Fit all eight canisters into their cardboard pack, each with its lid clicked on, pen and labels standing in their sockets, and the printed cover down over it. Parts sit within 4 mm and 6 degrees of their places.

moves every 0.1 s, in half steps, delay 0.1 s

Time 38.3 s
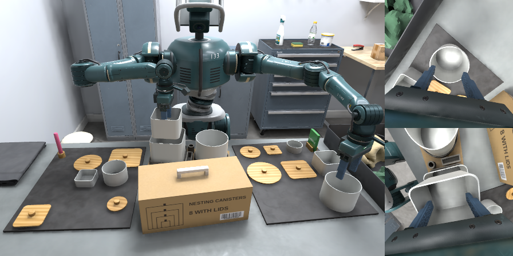C529 R474628490499600499491499400079e400578491 L628640424500600500416500446064e619579498

R504534499 L499526499
R503560497 L500544497
R501578499 L500554497
R500588500 L499558499
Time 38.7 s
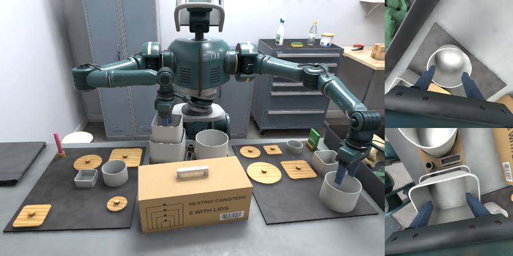C529 R475640489499600499490499400079e400585491 L628649424500600501416500446064e618583497

R499588501 L497552500
R499574501 L500538500
R500556500 L501526501
R501536499 L500514500
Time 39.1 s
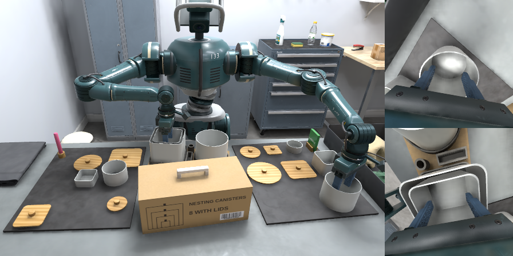C529 R475655490500600499490499400079e401594491 L628657424500600500416500446064e617588496

R500524500
hold
hold
R500500500
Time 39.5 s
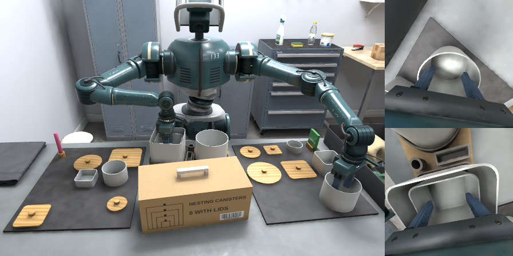C529 R475659489500600499490499400079e401595492 L628658424500600500416500446064e617588496

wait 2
R500500500500500500490 L500500500500500500515
R500500500500500500490
R500500500500500500490
R500500500500500500482
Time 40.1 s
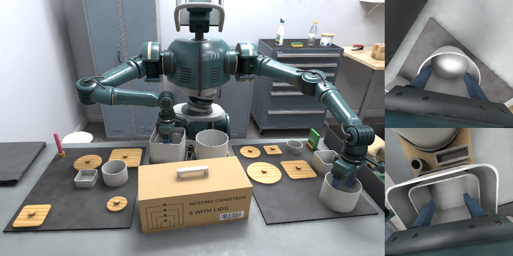C529 R475659489500600499490499400067e401595492 L628658424500600500416500446076e617588496

hold
hold
hold
hold
R500492500e499490499 L499492501
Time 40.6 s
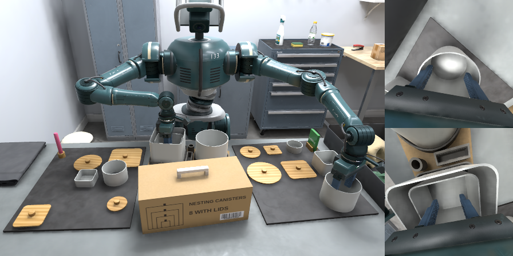C529 R475659489500600499490499400051e401595492 L628658424500600500416500446076e617588496

R500478500e500482497 L497478503
R500452500e500472497 L486458508
R500422500e500460497 L467440518
R497402497e494446500 L446432530
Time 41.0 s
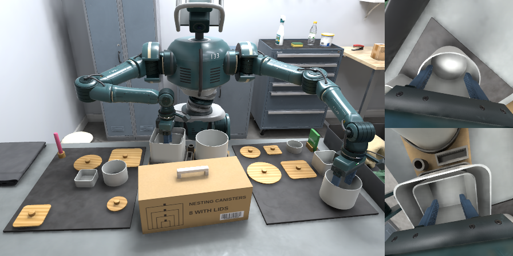C529 R475651489500600499490499400051e400590491 L625652425500600500416500446076e620583499

R493396496500498500500 L427440543e533460537
R472418480500494500500 L415454550e528466534
R443460455500486500500 L409464553e521470530
R422500440501482501500 L406472553
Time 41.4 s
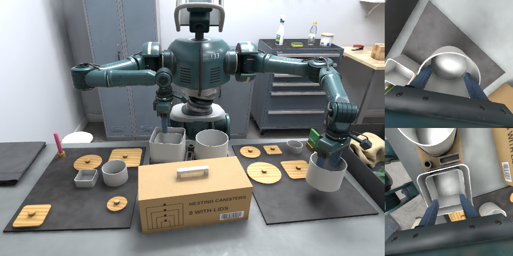C529 R471633486500600498494498400051e395581496 L610640434501600500416501446076e627575507

R415522432500480500500 L403478553
R415530432500480500500 L405482554
R416534434500478500500 L406482555
R416534434500478500500 L405480554
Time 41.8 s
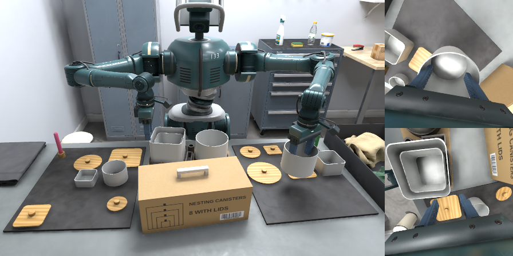C529 R453637472500600499508499400051e386585508 L590636445501600500416501446076e628573509

R416534434499480501500 L405482554
R417532435499480501500 L405482554
R422530437499480501500 L406482553e478480477
R434526447500484500500 L405482554e469474471
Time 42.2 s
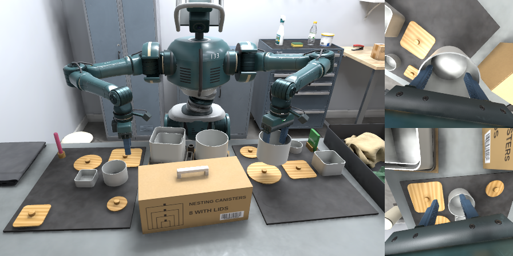C529 R436644458500600500523500403051e383587512 L570632456501600499416501446076e624570506

R454518464500488500500 L406482555e464474468
R475510480 L406482555
R490502493499498501500 L407482554
L406484553
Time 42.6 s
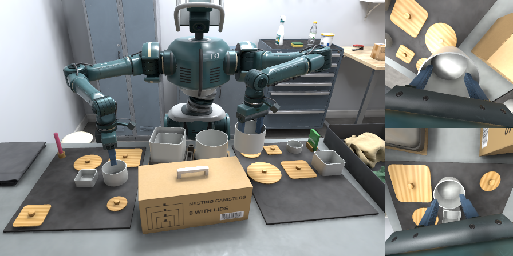C529 R427647451500600500530500405051e383587512 L550628468501600499416501446076e616564499

L406486553
L409488553e428474461
L413494551e424472465
L429504542e435486471
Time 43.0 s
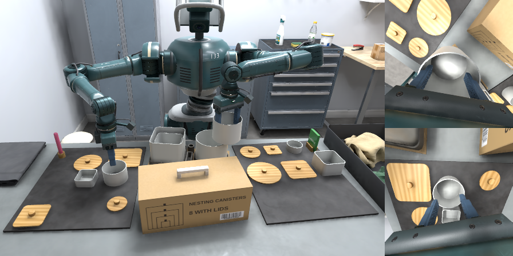C529 R427647451500600500530500405051e383587512 L530625479501600499416501446076e601559490

L454512528
L479514512501500501500
L493506504
hold
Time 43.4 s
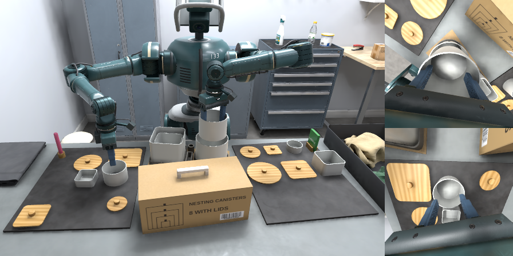C529 R427647452500600500530500405051e383587512 L521627484501600500416500446076e595559487

hold
hold
hold
R500516500 L501516499
R500532500 L501534499
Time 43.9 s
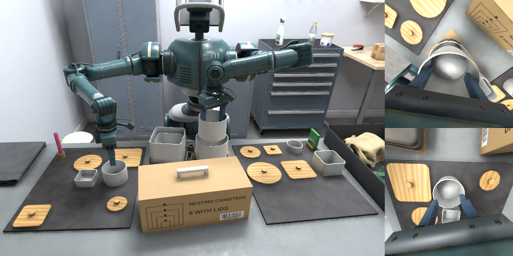C529 R427648452500600499530500405051e383588512 L521628484500600500416500446076e595560487

R501548499 L500560500
R501554499 L500578500
R500546500 L501590501
R500532500 L500588500e486540486
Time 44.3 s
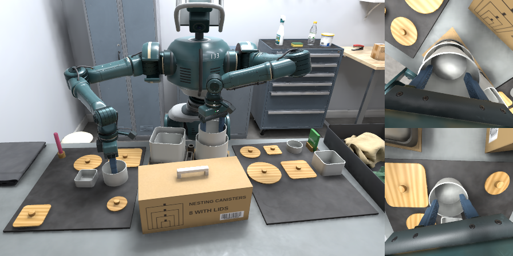C529 R427659451500600500530500405051e384591511 L521644484501600500416500446076e593568484

R500516500e500500500 L500574500
Re500496500 L500556500
L500538500
L500524500
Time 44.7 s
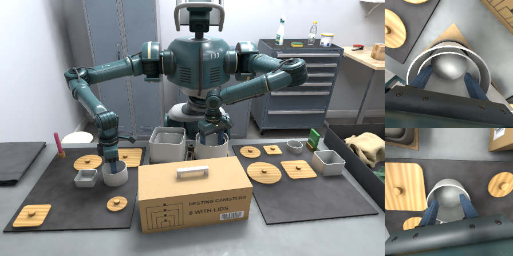C529 R427661451500600500530500405051e384591511 L521657484501600500416500446076e591574482

L500512500
hold
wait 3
R500500500500500500515 L501502501500500500490
L501502501500500500490
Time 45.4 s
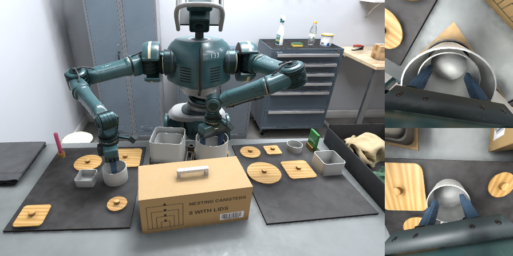C529 R427661451500600500530500405051e384591511 L521659484501600500416500446076e590575481

L500500500500500500490
L500498500500500500487
hold
L500500500
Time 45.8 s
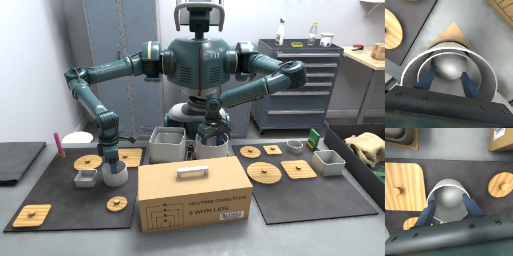C529 R427661451500600500530500405064e384591511 L521659484501600500416500446053e590575481

R500492500 L500492500
R500478500 L500478500
R504456501 L500454500
R511430503 L500426500
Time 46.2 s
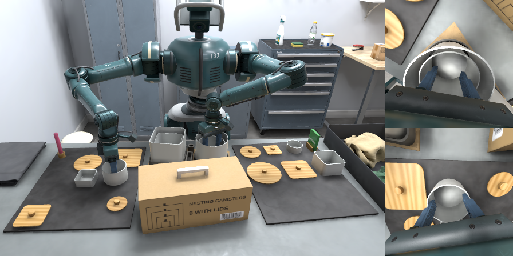C529 R427658452500600500530500405064e384589511 L521655484501600500416500446053e591572482

R525414509 L501406499
R544412516 L507398499500498500500
R563424522 L530414496500492500500
R579440526 L565446492500482500500
